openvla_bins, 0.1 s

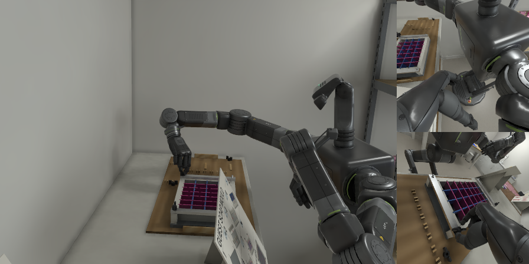R -61 155 1637, -3 97 26, 53 23 -82, 11, tips 15 29 124, 15 65 125, 6 44 74, -10 40 66, -22 39 60. L 345 196 1106, 52 85 3, 13 -4 -99, 96, tips 15 12 123, 21 -106 124, 4 -106 125, -13 -107 122, -28 -104 102. Base. Camera 659, 4 -97 -25

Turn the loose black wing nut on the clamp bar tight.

128 128 128 128 152 135 29 128 128 128 128 128 128 128 128 128 128 128 128 128 128 128 128 128 128 128 128 128 255 128 128 128 128 128 128 128 128 128 128 128 128 128 128 128 128 128 128
